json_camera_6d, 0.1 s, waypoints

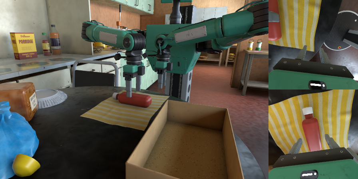R -2 7 761, -1 95 31, 43 -28 86, 84. L 138 -24 868, -1 95 30, 43 -27 86, 46. Base. Camera 303, 0 -95 -31
{"right": {"position": [-0.002, 0.007, 0.761], "rotation": [-0.904, -0.136, 0.406, 0.428, -0.275, 0.861], "gripper": 0.084}, "left": {"position": [0.138, -0.024, 0.868], "rotation": [-0.904, -0.135, 0.405, 0.427, -0.270, 0.863], "gripper": 0.046}, "base": [0.000, 0.000, 0.000]}

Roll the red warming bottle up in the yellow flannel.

{"right": {"position": [-0.012, -0.027, 0.802], "rotation": [-0.910, -0.130, 0.394, 0.415, -0.274, 0.867], "gripper": 0.060}, "left": {"position": [0.138, -0.025, 0.868], "rotation": [-0.905, -0.136, 0.403, 0.426, -0.274, 0.863], "gripper": 0.046}, "base": [-0.001, 0.000, 0.000]}
